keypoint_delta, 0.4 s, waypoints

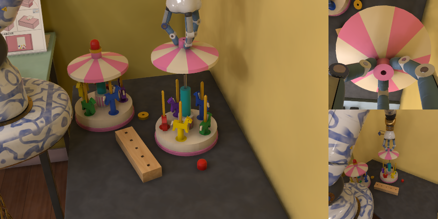R 33 452 1026, -1 100 3, 96 2 -27, 24, tips 0 -20 146, 17 10 147, -18 10 146. Base. Camera 759, -2 55 84, 100 4 0

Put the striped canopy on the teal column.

R500501484514500495486500503t500515493i480488488m518491491 B500500500
